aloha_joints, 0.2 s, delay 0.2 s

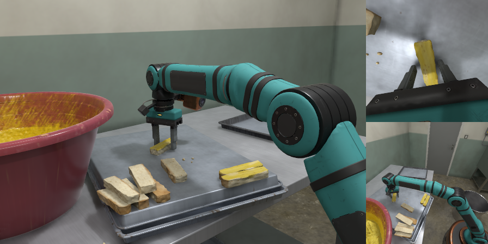R joints -39 34 58 0 87 62, 783 581 74, -1 0 -100, 39 92 0, 55. Camera -231 387 442, 95 12 -27, 12 -99 -3
[-0.677, 0.602, 1.016, 0.002, 1.523, 1.077, 0.50]

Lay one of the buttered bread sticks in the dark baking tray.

[-0.679, 0.599, 1.020, -0.001, 1.515, 1.078, 0.25]
